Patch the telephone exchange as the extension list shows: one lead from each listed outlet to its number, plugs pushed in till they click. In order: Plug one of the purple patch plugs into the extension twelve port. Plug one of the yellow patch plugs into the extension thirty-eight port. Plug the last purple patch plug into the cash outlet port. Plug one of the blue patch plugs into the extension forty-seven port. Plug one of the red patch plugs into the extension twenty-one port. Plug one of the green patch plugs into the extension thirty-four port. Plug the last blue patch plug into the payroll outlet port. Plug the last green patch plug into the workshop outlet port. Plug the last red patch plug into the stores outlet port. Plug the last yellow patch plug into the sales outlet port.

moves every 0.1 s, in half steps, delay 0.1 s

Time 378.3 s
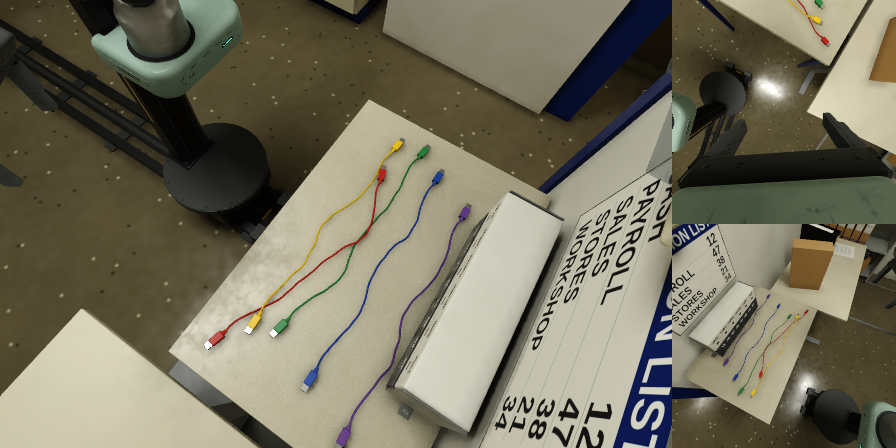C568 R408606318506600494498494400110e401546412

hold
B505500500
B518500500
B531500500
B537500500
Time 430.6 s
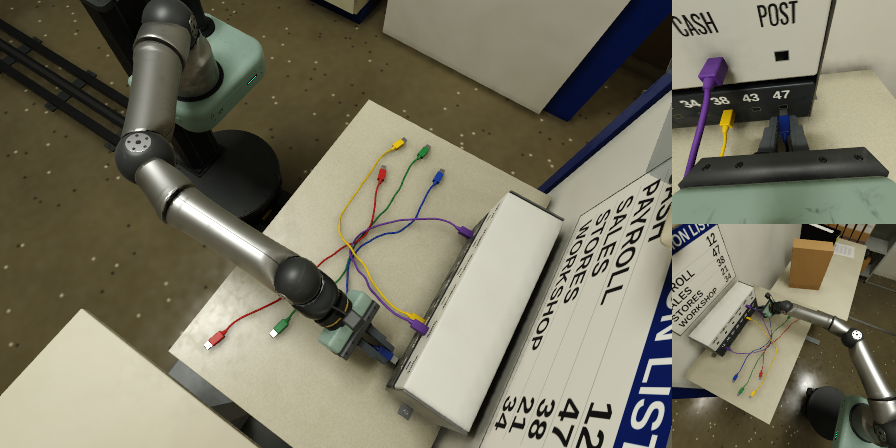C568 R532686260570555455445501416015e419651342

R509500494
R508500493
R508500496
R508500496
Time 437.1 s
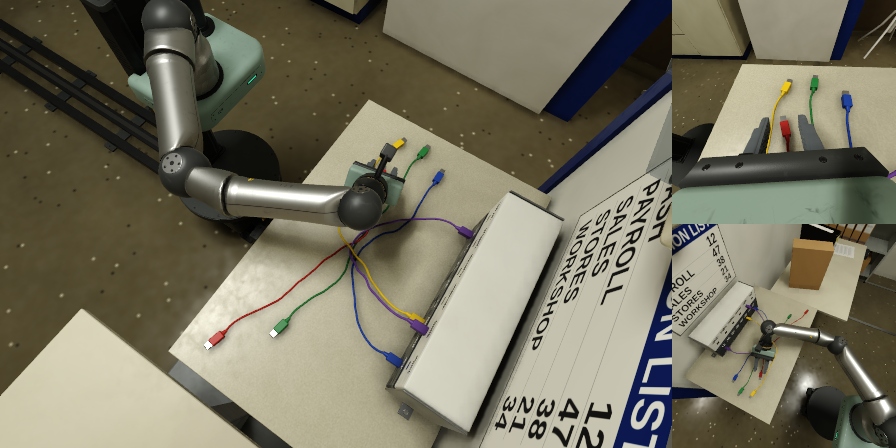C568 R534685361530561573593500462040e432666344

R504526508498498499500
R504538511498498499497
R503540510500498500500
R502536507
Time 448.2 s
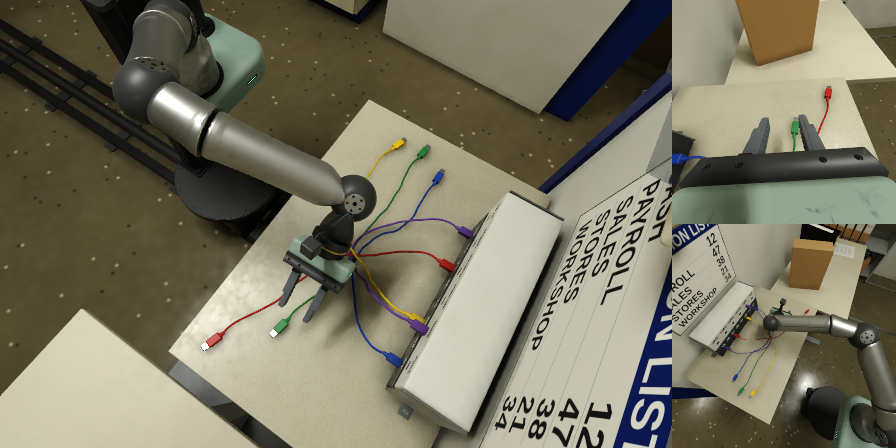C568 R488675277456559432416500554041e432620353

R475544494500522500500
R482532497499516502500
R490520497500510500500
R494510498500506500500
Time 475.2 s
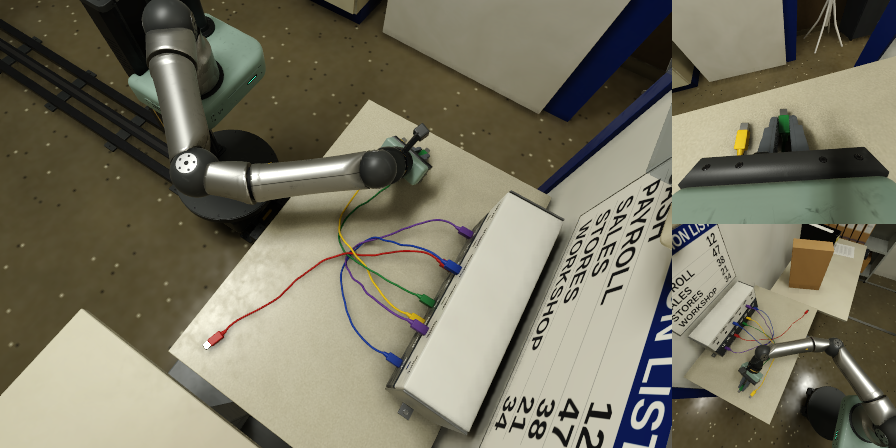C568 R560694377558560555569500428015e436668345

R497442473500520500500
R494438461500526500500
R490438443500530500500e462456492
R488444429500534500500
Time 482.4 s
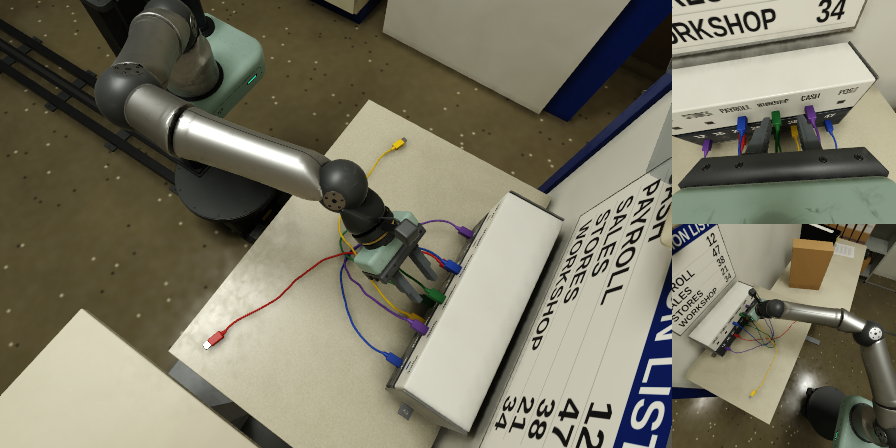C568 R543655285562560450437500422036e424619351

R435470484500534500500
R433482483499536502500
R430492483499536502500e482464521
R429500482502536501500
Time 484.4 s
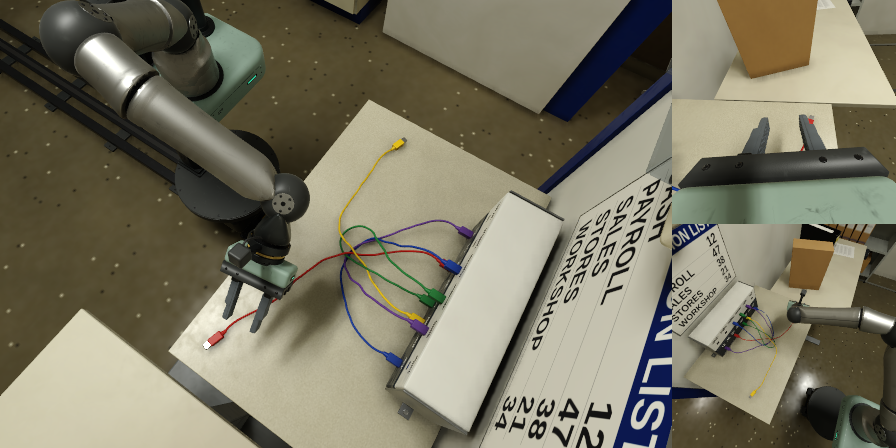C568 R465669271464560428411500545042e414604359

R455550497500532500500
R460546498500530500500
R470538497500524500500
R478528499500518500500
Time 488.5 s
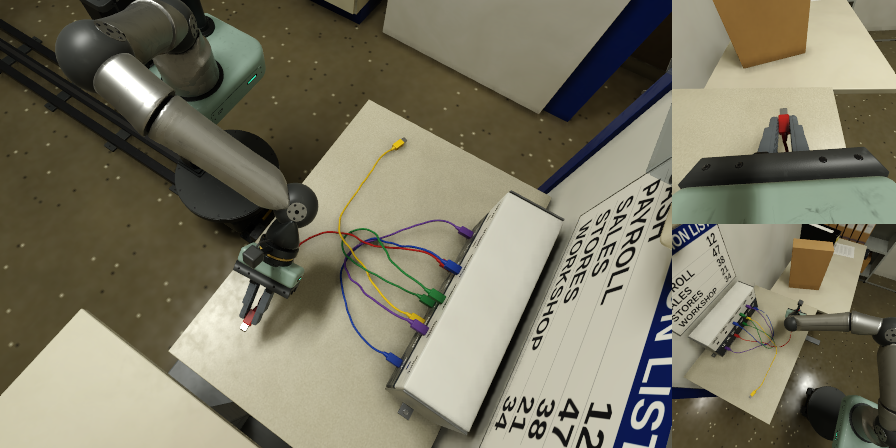C568 R470679276466559427409500542015e417607357

R580480536500462500500
R578480535501464498500
R581480535501464498500
R580480536500462500500e502492507
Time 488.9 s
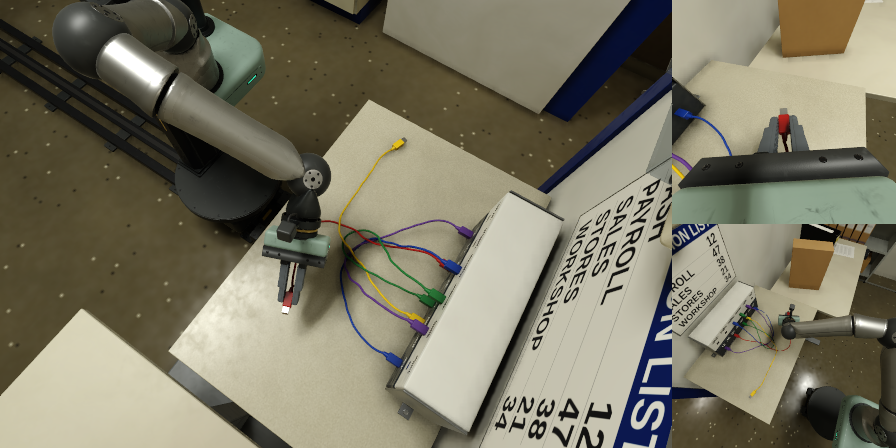C568 R488675283488559420401500515015e419603360

R580480539500462500500e501494506
R579480538500464500500e504494505
R582480538501464498500e506496505
R582480538501464498500e506498502
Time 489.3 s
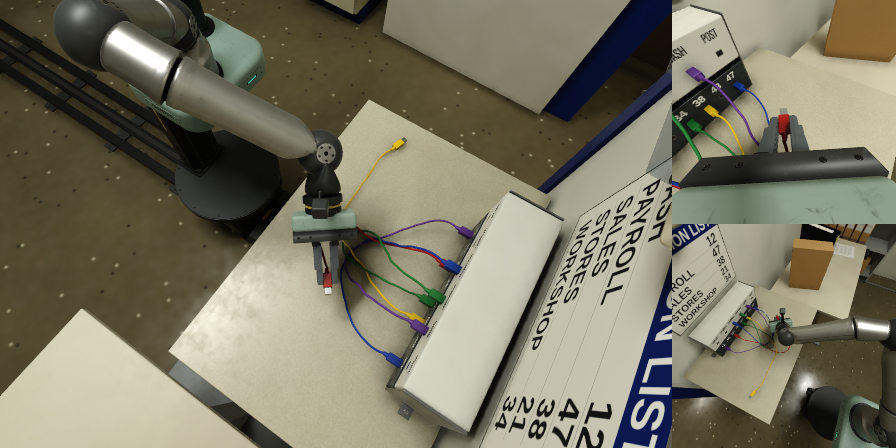C568 R506671292510559420401500487015e420601362

R579480538500464500500e507500500
R579480541498462499500
R579480541498462499500
R579478541500464500500
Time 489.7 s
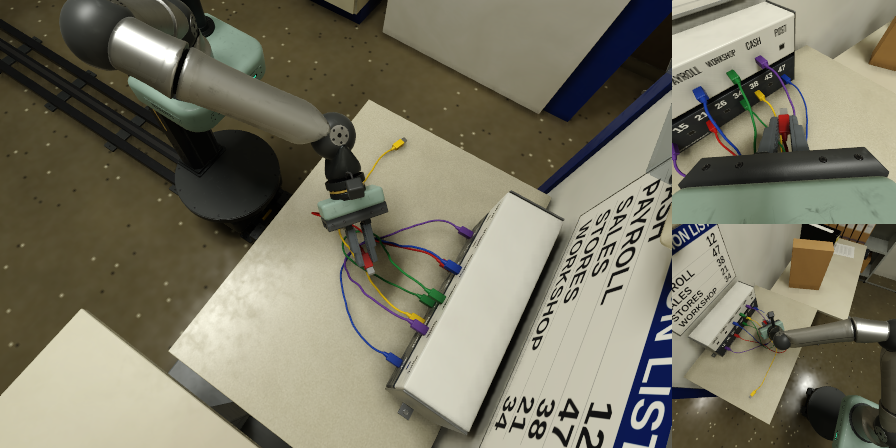C568 R524666300532559426408500460015e422601362

R581480542501464498500
R578480542501462498500e514516491
R575482540500464500500e517520487
R574486535500466500500
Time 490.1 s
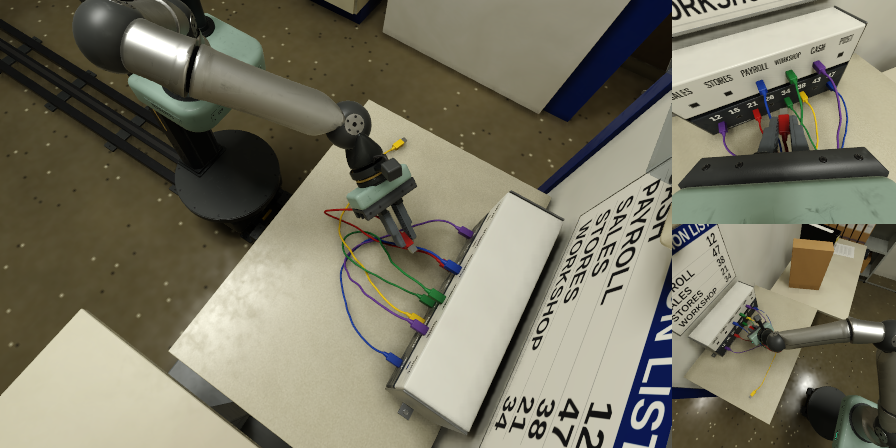C568 R542662309552559438423500436015e425603361

R570496527501470498500
R560504517500474497500
R550510507498480499500
R542514501500484500500
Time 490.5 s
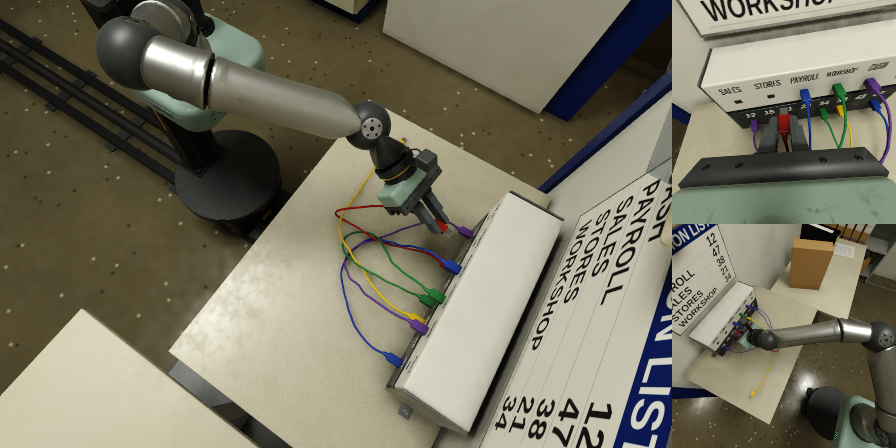C568 R557660315565559452440501420015e431608359

R532518494500490500500
R522518491500494500500
R512512494500496500500
R506506495
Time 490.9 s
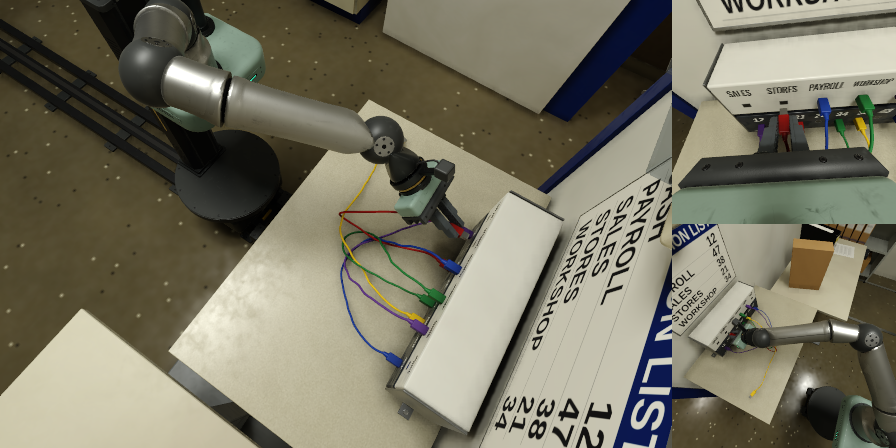C568 R564664314569559458447500415015e436615356

R504504498
hold
hold
hold
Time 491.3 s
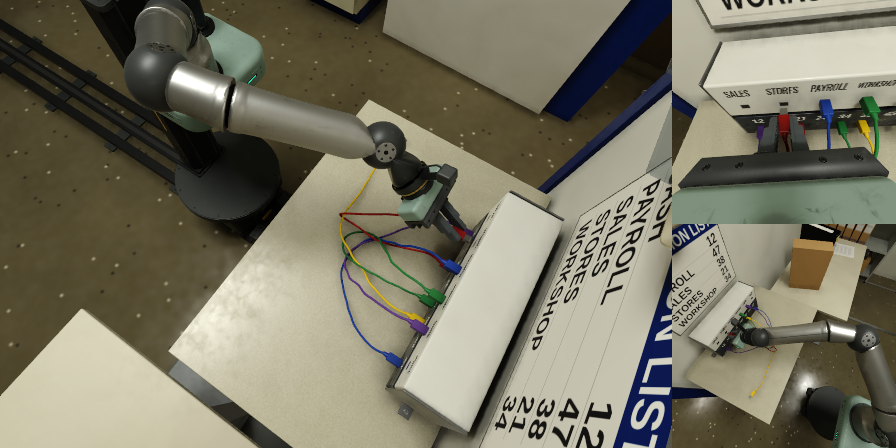C568 R565665313569559458448500415015e437616356

hold
R501500498
R504500498499504502500
R505502496
R508500496500502500500
R508502493
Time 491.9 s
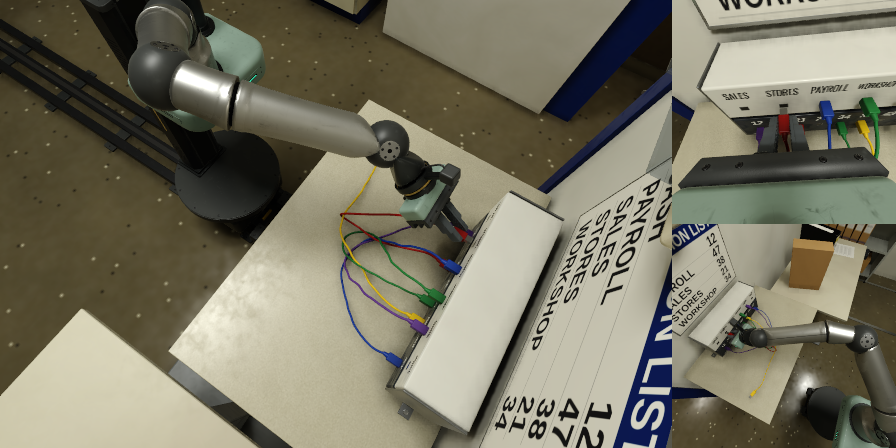C568 R566665313568559457446500416015e439616357

R511500496
R509500494
R508500496
R509498494
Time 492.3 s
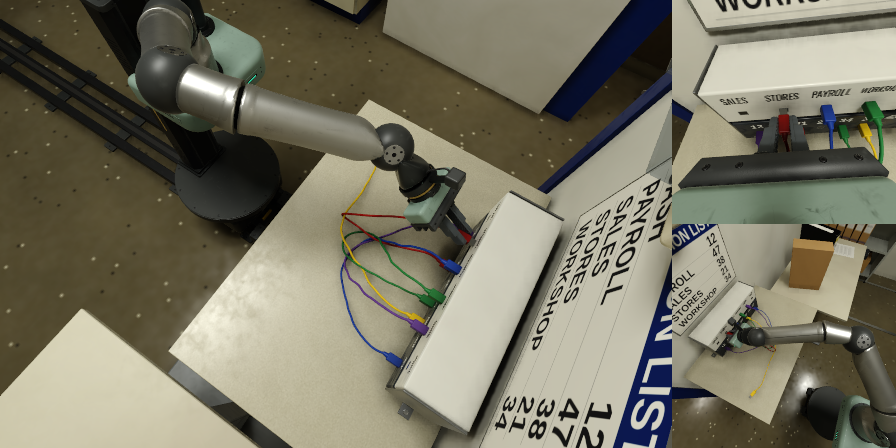C568 R568665312568560457446500416015e441617356

R510498493
R510500493
R510498493
R513498492
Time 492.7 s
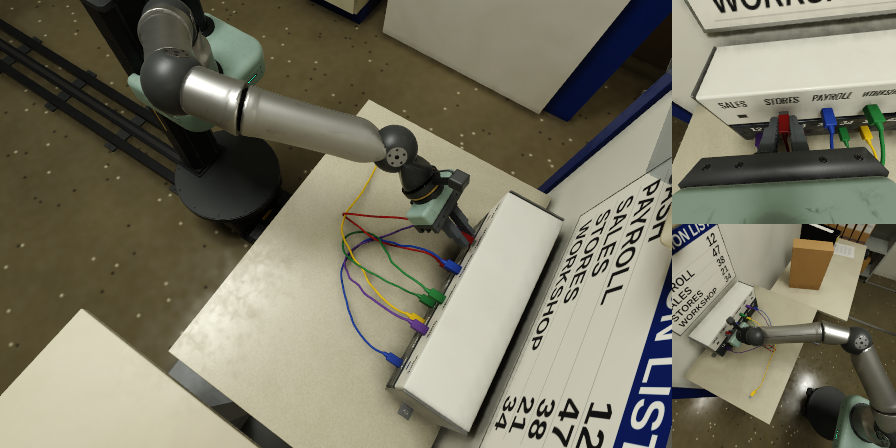C568 R569665311567560457446500416015e442618356

R516500492
R516500492
R510498493498500499500
R509500494
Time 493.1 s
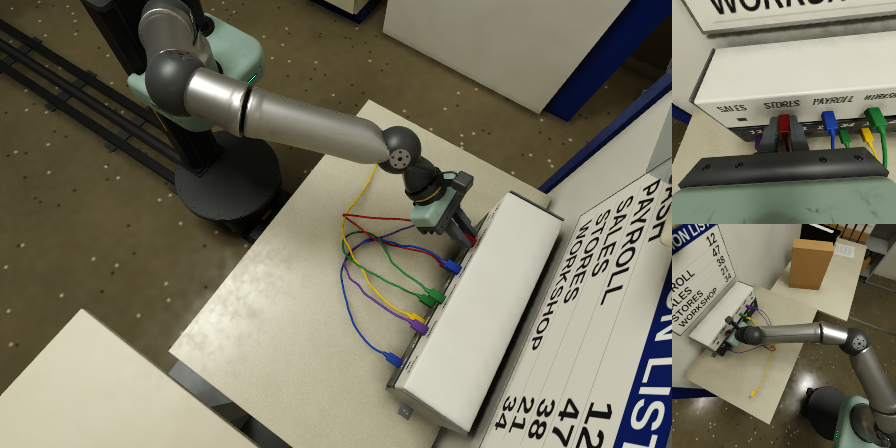C568 R570665310567560457446500416015e444619357

R505500496
R501500498
R500500500
R499498502
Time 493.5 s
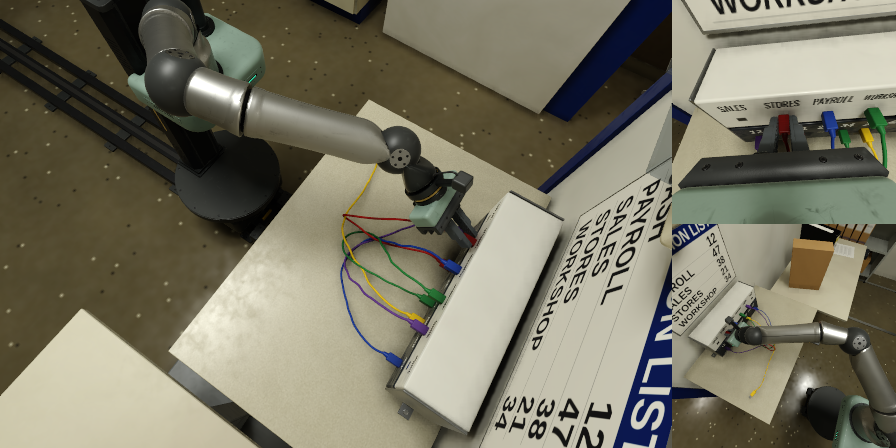C568 R570665310567560457446500416015e443619357

hold
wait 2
R499498502500500500511
hold
hold
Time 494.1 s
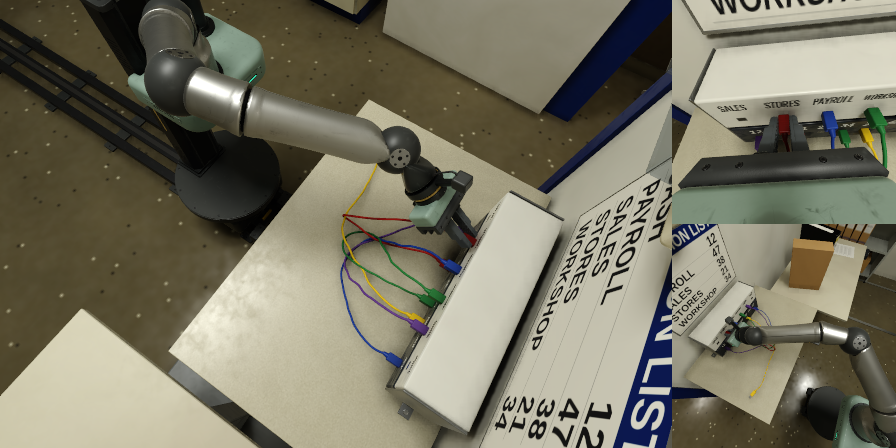C568 R570665310567560456446499416019e443619357

hold
R497500500
R495494504
R490484507
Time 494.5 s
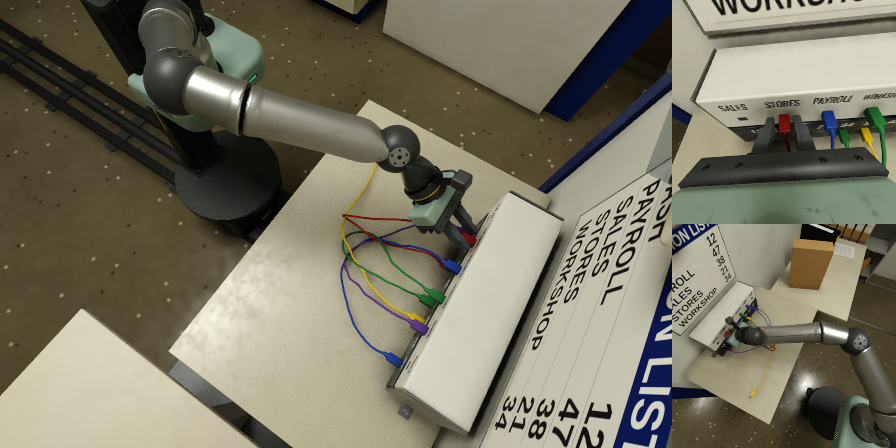C568 R570665311567560456446499416026e443618357

R485470517500496500500
R481458526500490500507e467482498
R477450538500484500500
R477450548500480500505
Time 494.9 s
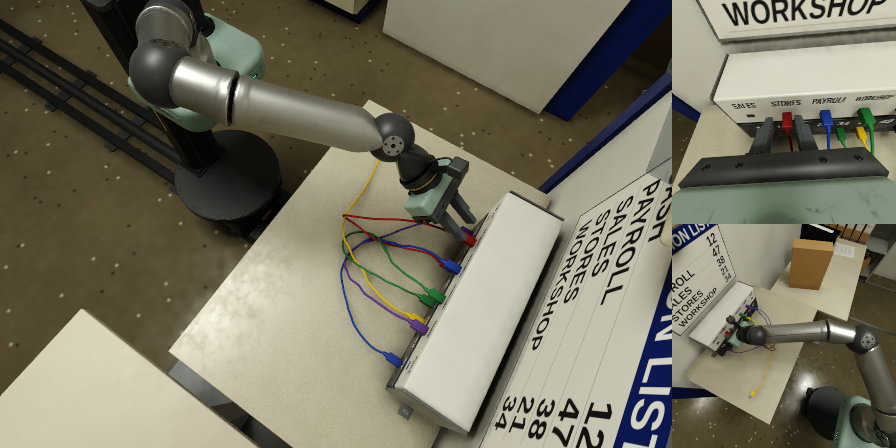C568 R567659314569560459449499414033e438615357

R479458559500472500500
R480472567502466501503
R479486572502464501500
R479500576502464501500
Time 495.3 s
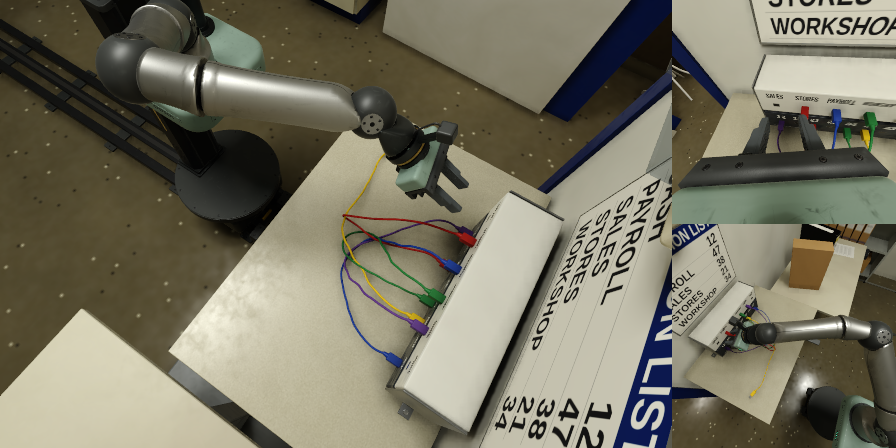C568 R562650327576560473467499406041e428612356

R478516578502464501500
R478526581502462501500
R477532582500462500500
R475536581500464500500
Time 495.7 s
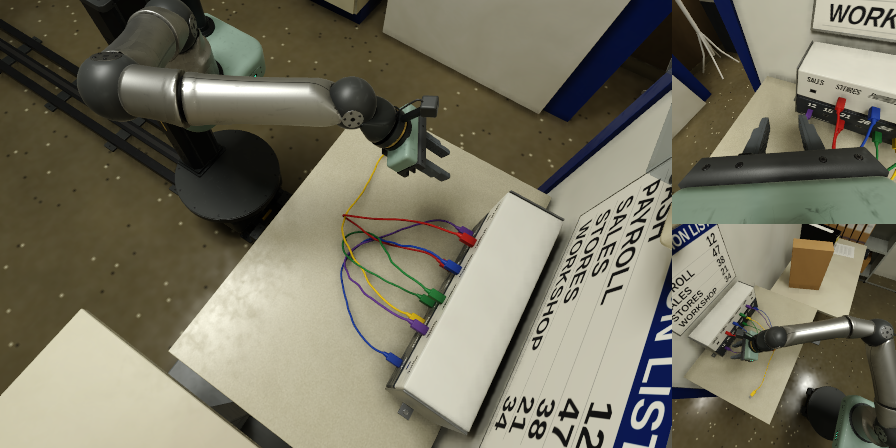C568 R557652344579560495494500400041e420618351

R475536581502464501500
R476540577502462501500
R477548572502462501500
R479556566502464501500
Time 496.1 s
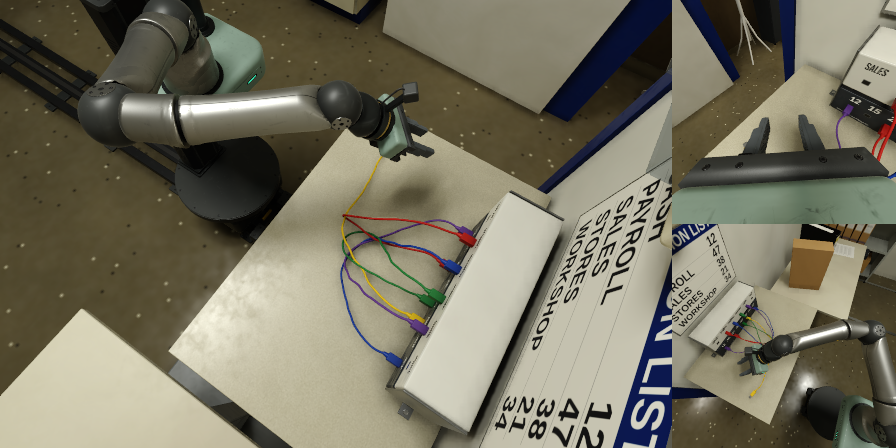C568 R552660362578561517522499402041e416629346

R481560560500464500500
R482564554499464502500
R483562547500468503500
R487556538502472501500
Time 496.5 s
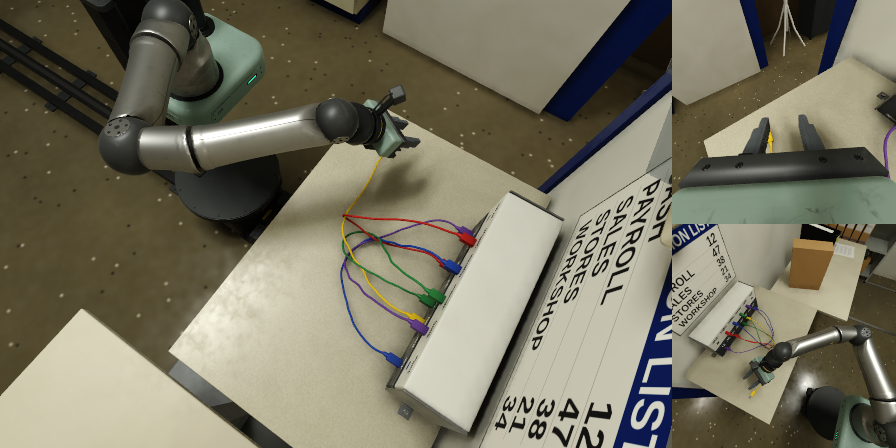C568 R547673375570561537548499412041e417645342

R489548529500476500500
R492536521500482500500
R495520514500490500500
R498512506500496500500
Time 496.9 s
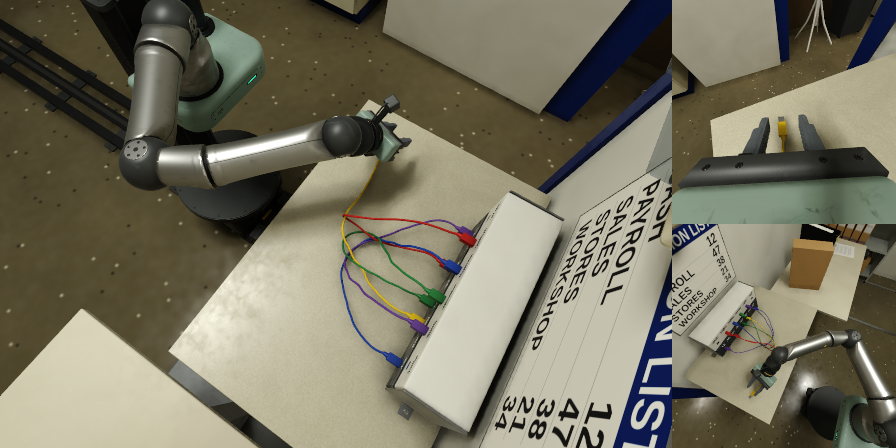C568 R545683382562561549563500422041e419656342

R498506503
R499502502500498500500e504512498
R500500500
hold
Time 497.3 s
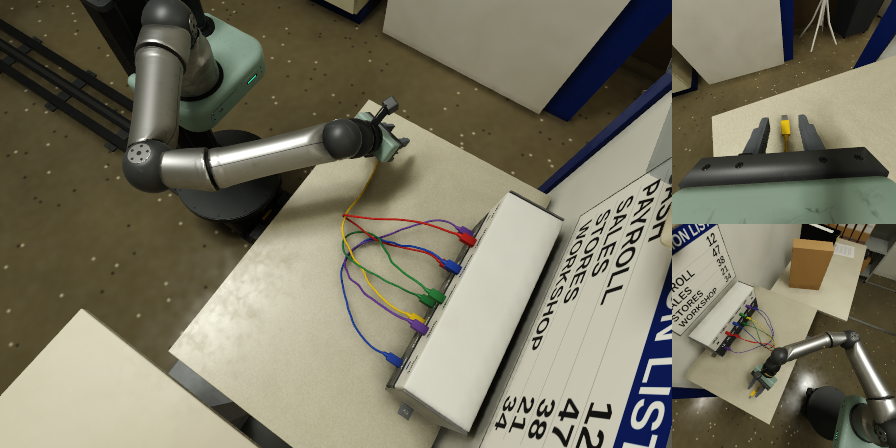C568 R544685383561561551565500424041e420659342

hold
R502506501499500502497
R505514504
R510526507502496501491
